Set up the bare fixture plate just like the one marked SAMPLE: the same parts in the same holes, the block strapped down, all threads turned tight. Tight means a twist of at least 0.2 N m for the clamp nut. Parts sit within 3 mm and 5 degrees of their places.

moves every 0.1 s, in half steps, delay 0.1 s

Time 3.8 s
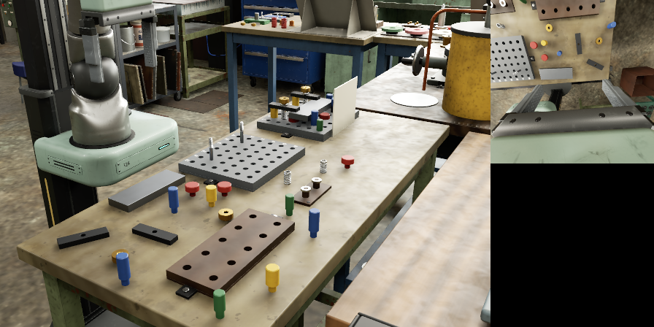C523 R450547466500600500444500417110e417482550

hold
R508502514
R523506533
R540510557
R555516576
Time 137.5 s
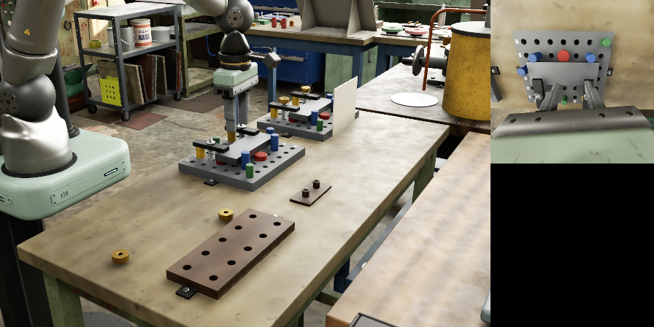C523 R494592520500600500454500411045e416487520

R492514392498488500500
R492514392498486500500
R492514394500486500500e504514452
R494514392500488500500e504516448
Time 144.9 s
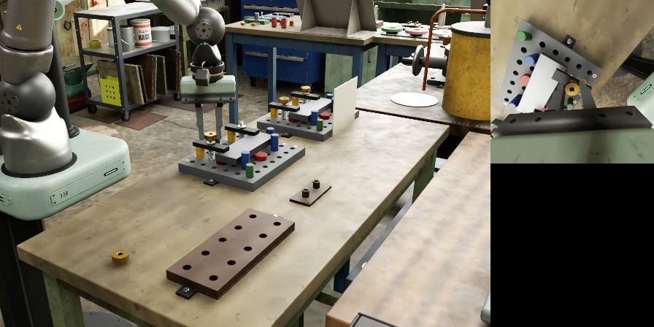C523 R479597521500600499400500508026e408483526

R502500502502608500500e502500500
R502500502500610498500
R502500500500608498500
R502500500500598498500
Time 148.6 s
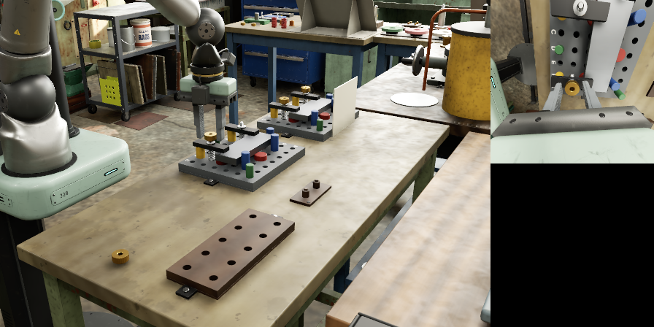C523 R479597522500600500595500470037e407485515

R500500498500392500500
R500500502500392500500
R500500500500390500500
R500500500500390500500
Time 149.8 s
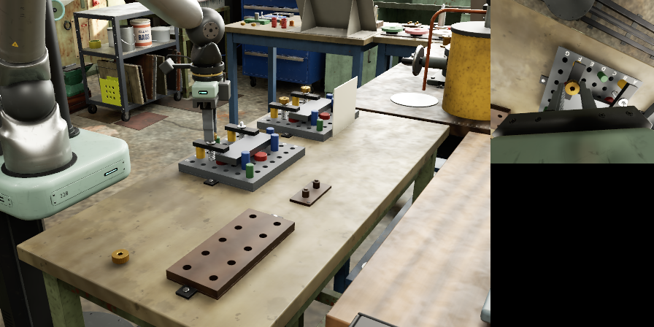C523 R479597521500600500512500599026e407489499

R500500500500520500500
R500502500500552500500
R500502500500582500500
R500502500500600500500
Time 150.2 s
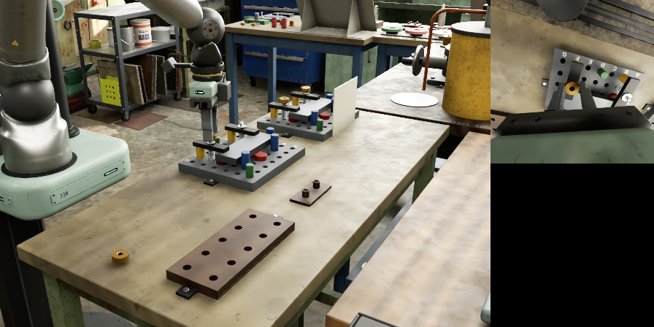C523 R479597521500600500530500595026e407489501

R500502500500608500500
R500502500500608500500
R500502500500608500500
R500502500500610500500
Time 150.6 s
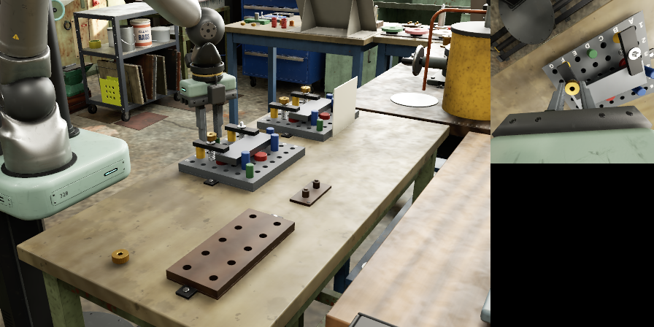C523 R479597521500600500589500545026e407486510

R500502500500610500500
R500502500500610500500
R502502500500610500500
R502502500500610500500
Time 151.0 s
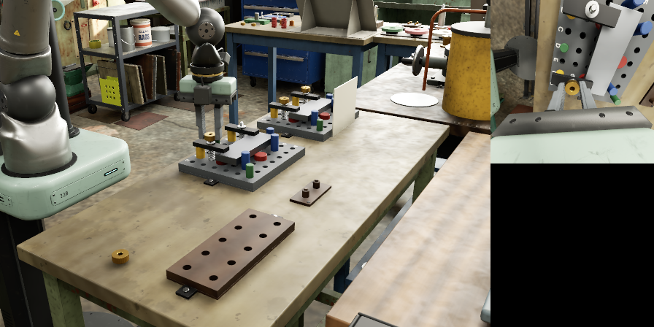C523 R479597521500600500593500463026e407485515

R502502500500608500500
R502502500500608500500
R502502500500608500500
R502502500500608500500
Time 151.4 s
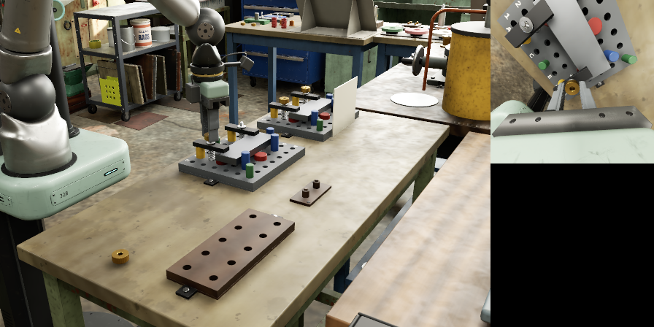C523 R479597521500600500535500406026e407484519

R502502500500610498500
R502502500500610498500
R502502500500610500500
R502502498500610500500
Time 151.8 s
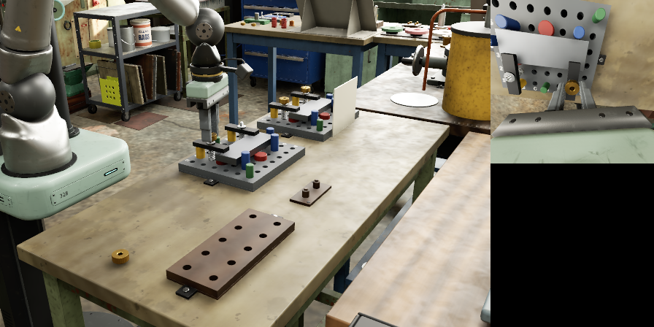C523 R479597522500600500453500412026e407484522

R502502498500610500500
R502502498500608500500
R502502498500608500500
R502502498500608500500
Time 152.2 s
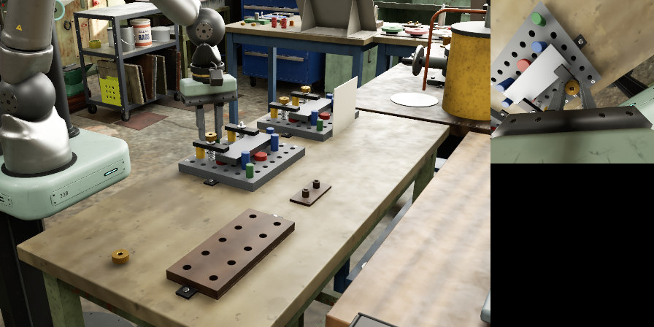C523 R479598522500600500403500476026e408484525

R502502498498610500500
R502502498498610500500
R500502498500610500500
R500502498500610498500
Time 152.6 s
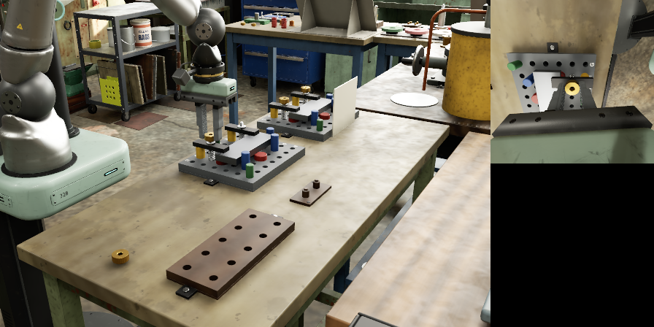C523 R479598522500600500417500556026e408484527

R500502498500602500500e500500500
R500502498500592500500
R500502498498566500500
R500502500498530500500
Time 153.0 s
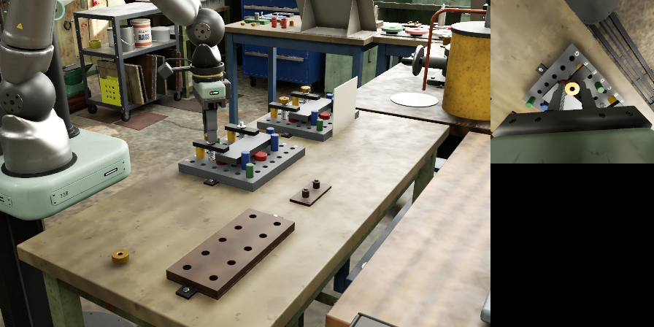C523 R479598522500600500481500598026e408483528

hold
hold
R500502498500498500511
hold
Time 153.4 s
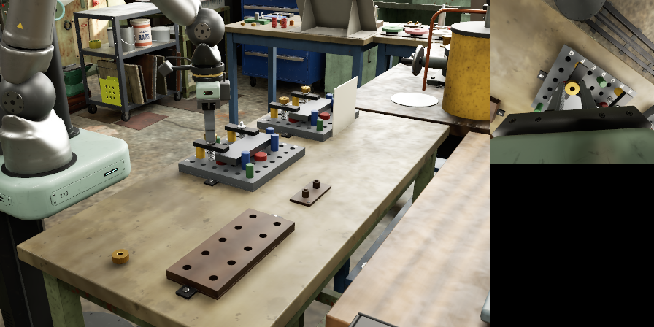C523 R479598522500600500494500600026e408483528

hold
hold
R500500502500494500500
R500500502500466500500
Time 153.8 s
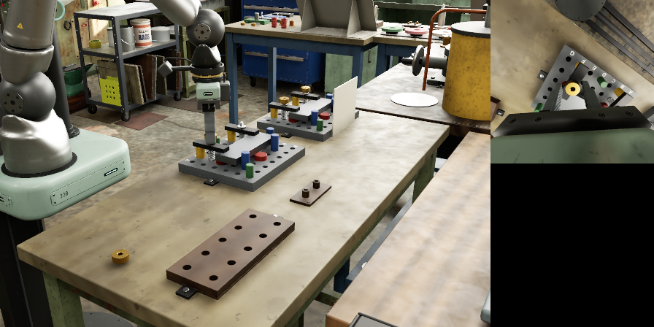C523 R479598521500600500494500600037e408483528

R500500500500432500500
R500500498500408500500
R500500500500396500500
R500500500500392500500
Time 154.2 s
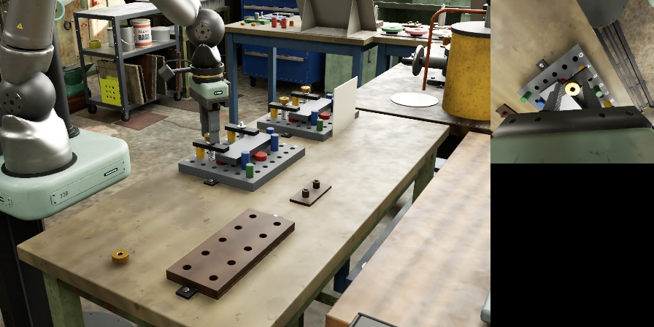C523 R479598521500600500450500587037e408484527

R500500500500392500500
R500500500500390500500
R500500500500390500500
R500500500500392500500
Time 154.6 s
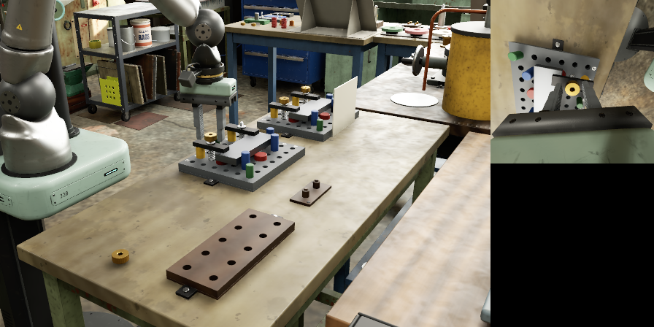C523 R479598521500600500402500521037e408484525

R500500500500392500500
R500500500500390500500
R500500500500390500500
R500500500498390500500
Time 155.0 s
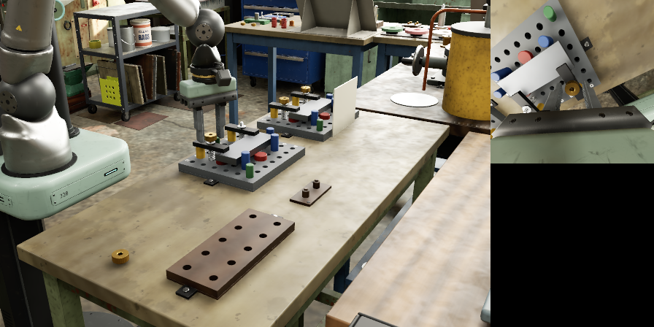C523 R479598521500600500419500441037e408484523

R500500500498390500500
R500500500500392500500e499502482
R500500500500392500500
R500500500500392502500
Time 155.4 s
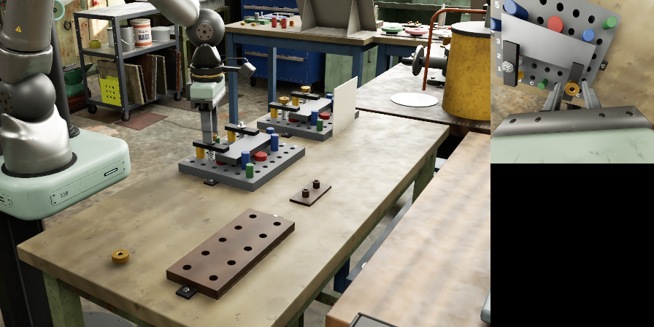C523 R479598521500600500490500400037e407484521

R500500502500390502500
R500500500500390500500
R500500500500390498500
R500500500500392500500
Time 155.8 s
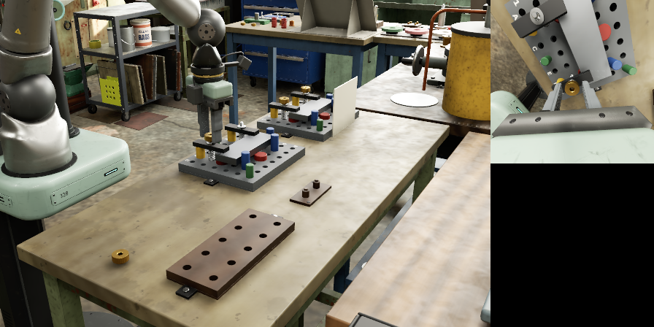C523 R479598521500600500568500426037e407484517

R500500500500392500500
R500500500500390500500
R500500500500390500500e501506468
R502500500500392500500
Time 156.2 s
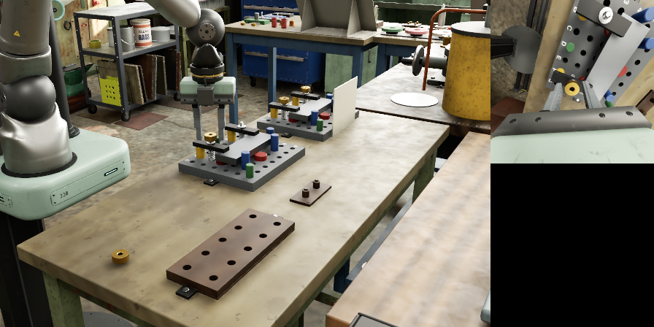C523 R479598522500600500600500501037e407485513

R500500498500392500500
R500500500500390500500
R500500500500392500500
R500500500500402500500
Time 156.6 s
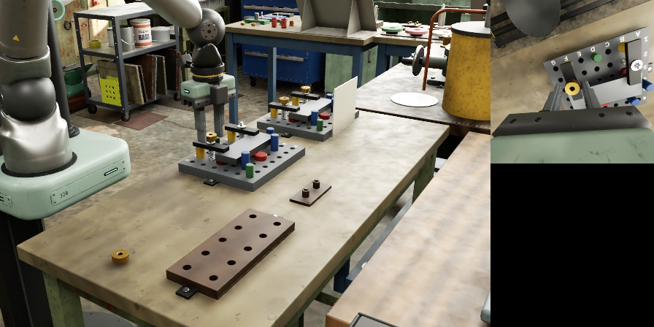C523 R479598521500600500566500575037e407487505

R500500500500420500500
R500500500500454500500
R500500500500486500463
R500500500500498500500
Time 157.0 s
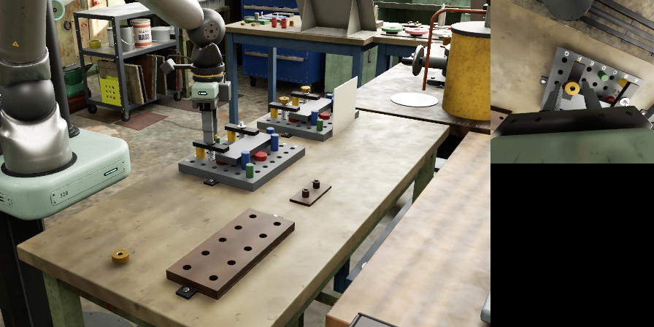C523 R479598521500600500513500599037e407489499

hold
R500502500
R500502500500506500500
R500502500500536500500
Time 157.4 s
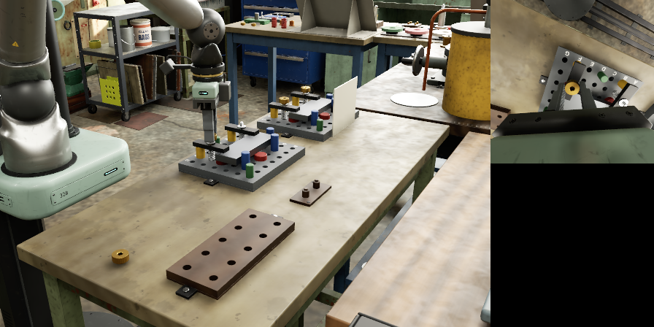C523 R479598521500600500512500599026e407489499

R500502500500570500500
R500502500500592500500
R500502500500604500500
R500502500500608500500
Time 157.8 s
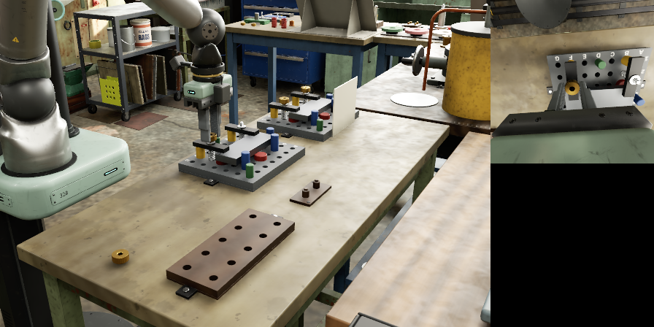C523 R479598521500600500563500578026e407487504

R500502500500610500500
R500502500500610500500
R500502500500608500500
R500502500500610500500
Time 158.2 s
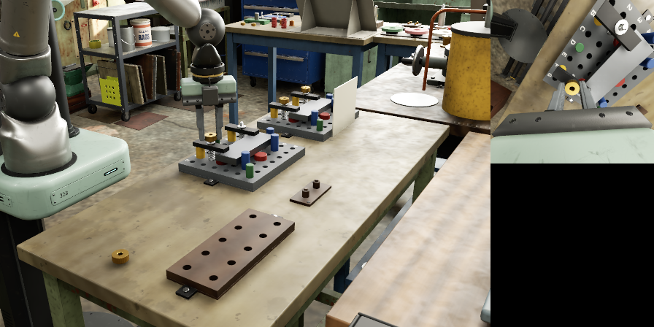C523 R479598521500600500600500505026e407485512

R502502500500610500500
R502502500500610500500
R502502500500610500500
R502502500500610500500
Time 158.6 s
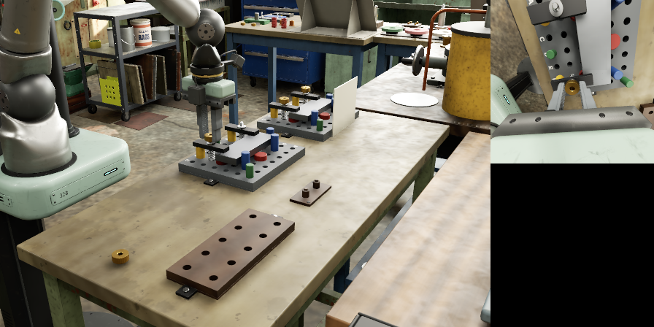C523 R479598521500600500570500428026e407484517

R502502500500608500500
R502502500500608500500
R502502500500610500500
R502502500500610500500
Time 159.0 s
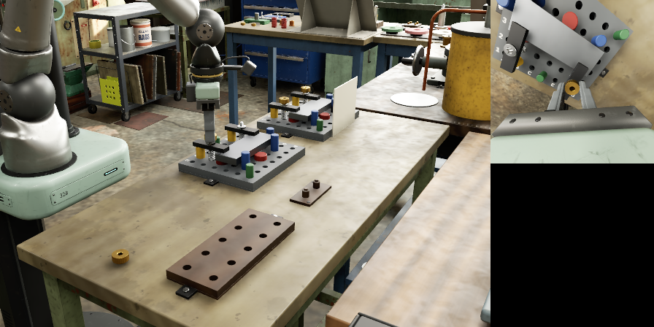C523 R479598522500600500494500400026e408484520

R502502500500610500500
R502502498500610500500
R502502498500608500500
R502502498498608500500
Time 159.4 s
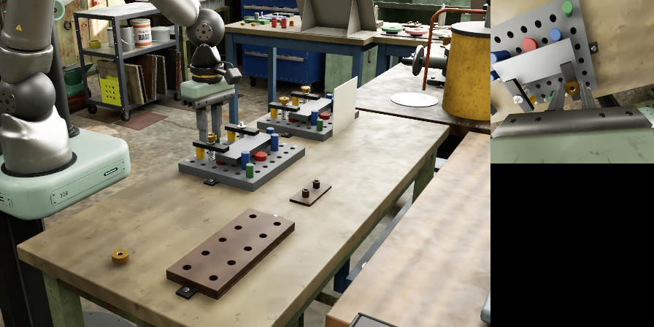C523 R479598522500600500421500438026e408484523

R502502498498610500500
R502502498500610500500
R502502498500610500500
R502502498500610500500
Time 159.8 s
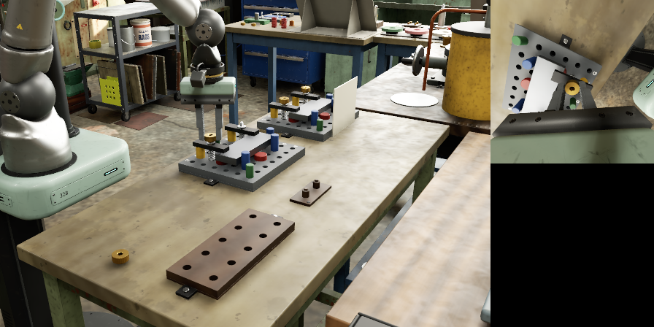C523 R479598522500600500402500518026e408483526

R500502498500610500500
R500502498500610500500e500502502
R500502498500606500500
R500502498500598500500
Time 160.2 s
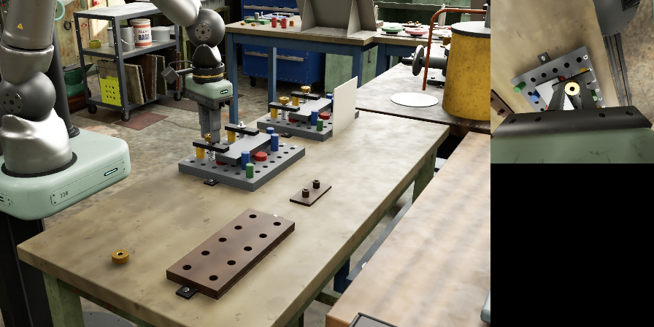C523 R479598522500600500447500585026e408483527

R500502498500582500500
R500502498500548500500
hold
hold
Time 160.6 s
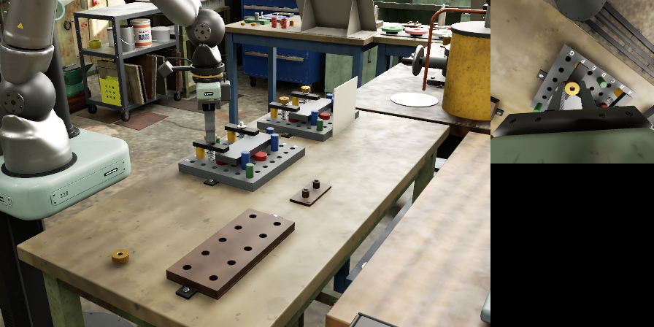C523 R479598522500600500494500600026e408484528

hold
R500502500500500500511
hold
hold
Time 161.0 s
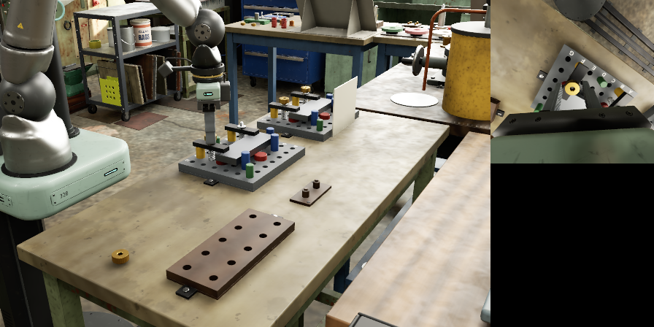C523 R479598521500600500494500600037e408484528

hold
R500500500500480500500
R500500500500448500500
R500500500500418500500
R500500500500400500500
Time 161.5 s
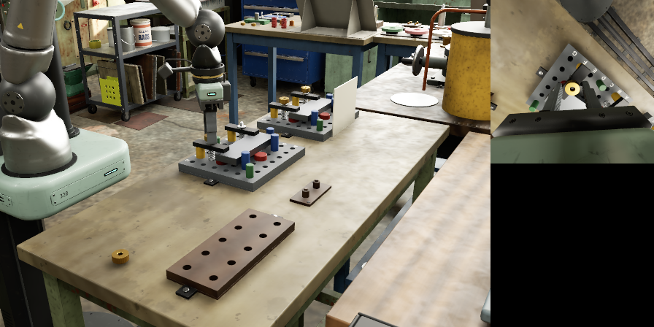C523 R479598521500600500476500597037e408484528

R500500500500394500500
R500500500500392500500
R500500500500390500500
R500500500500390500500
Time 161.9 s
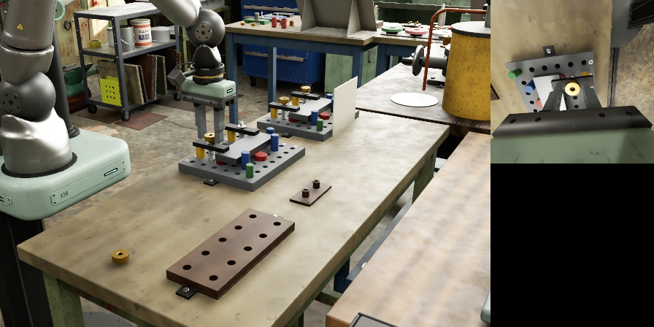C523 R479598521500600500414500551037e408484526

R500500500500390500500
R500500500500390500500
R500500500500390500500
R500500500500392500500
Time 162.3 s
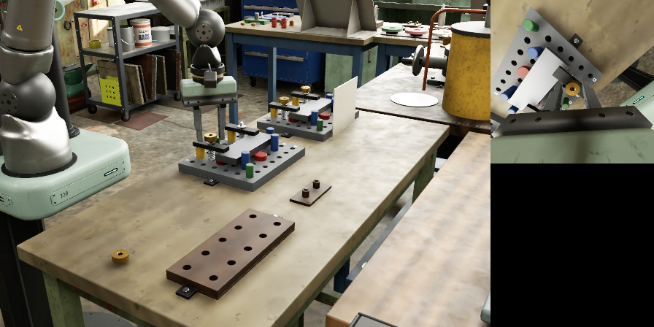C523 R479598521500600500405500469037e408484524

R500500500500392500500
R500500500500390500500e499502482
R500500500500390500500
R500500498500390500500
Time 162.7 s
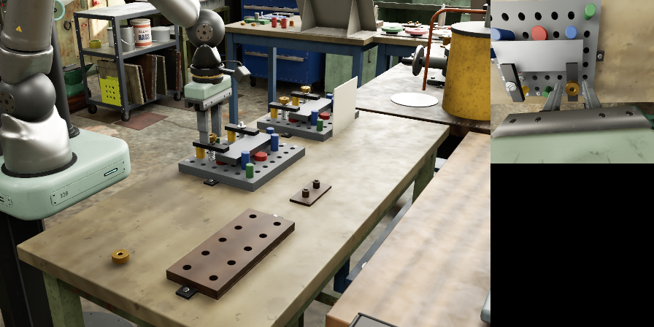C523 R479598522500600500460500409037e408484522

R500500500498390500500
R500500500498392500500
R500500500500392500500
R500500500500392500500
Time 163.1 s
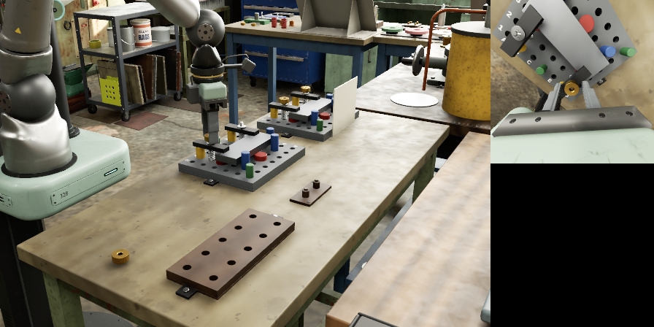C523 R479598521500600500541499409037e408484519

R500500500500390500500
R500500500500390500500
R500500498500392500500e501504472
R500500500500392500500
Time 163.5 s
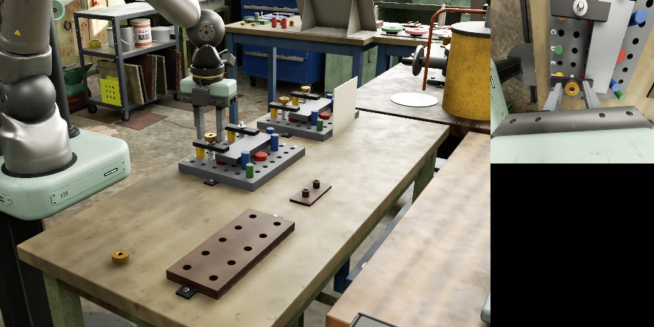C523 R479598521500600500595500470037e407485515

R500500500500390500500
R500502500500390500500
R500500500500392500500
R500500500500392500500
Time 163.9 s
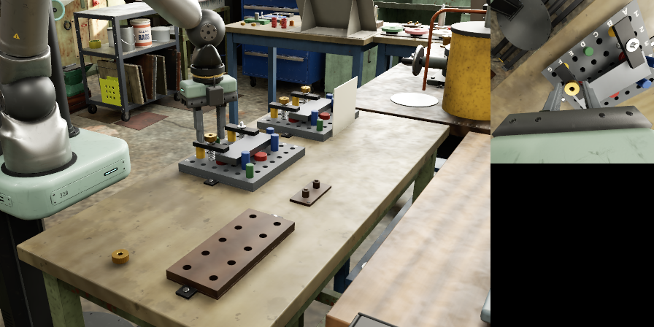C523 R479598521500600500586500551037e407486508

R500500500500396500500
R500500500500408500500
R500500500500434500500
R500500500500470500500
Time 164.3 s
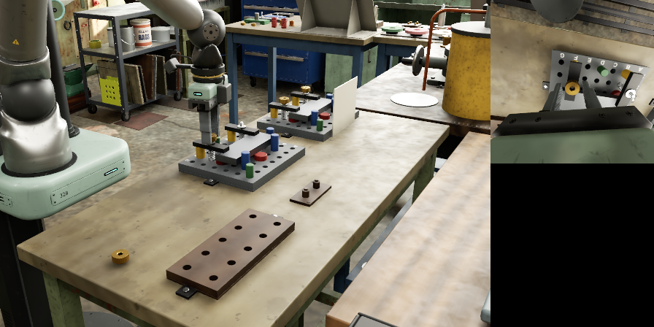C523 R479598521500600500525500597037e407489500

R500500500500494500463
hold
hold
hold
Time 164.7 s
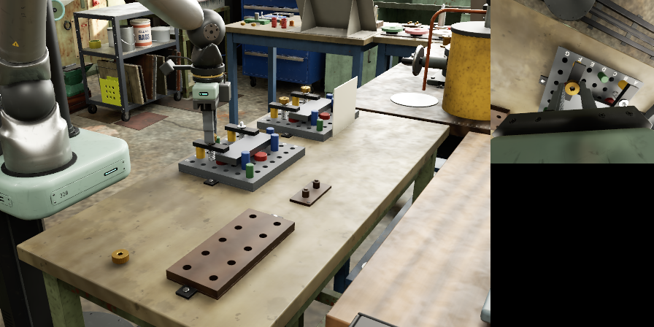C523 R479598521500600500512500599026e407489499

R500502500500520500500
R500502500500554500500
R500502500500582500500
R500502500500600500500
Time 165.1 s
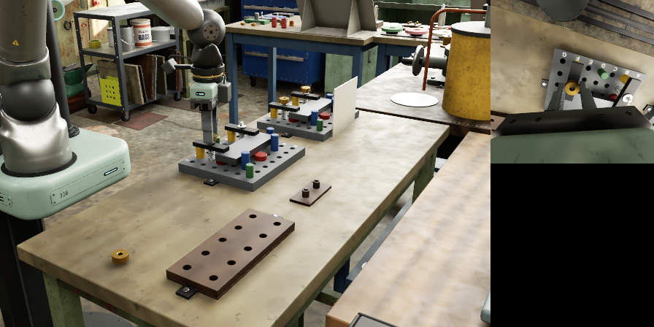C523 R479598521500600500530500595026e407489501

R500502500500606500500
R500502500500608500500
R500502500500610500500
R500502500500610500500
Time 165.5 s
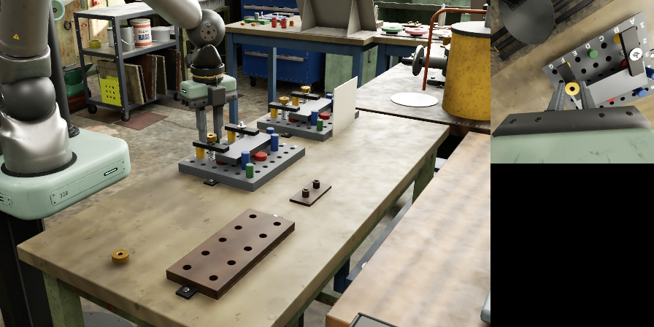C523 R479598521500600500589500545026e407486509

R500502500498610500500
R500502500498608500500
R502502500500608500500
R502502500500610500500
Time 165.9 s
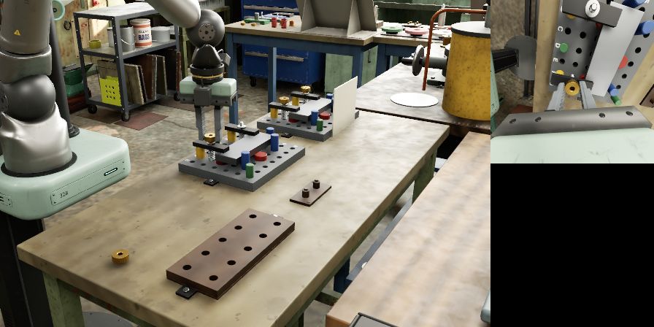C523 R479598521500600500593500464026e408485515

R502502500500610500500
R502502500500610500500
R502502500500610498500
R502502500500608498500
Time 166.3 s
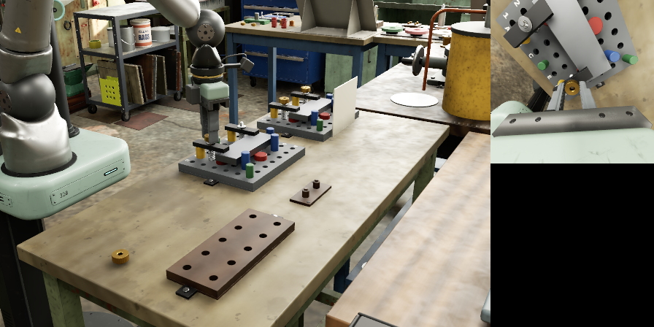C523 R479598521500600500534500406026e408484519

R502502500500608500500
R502502500500610500500
R502502498500610500500
R502502498500610500500
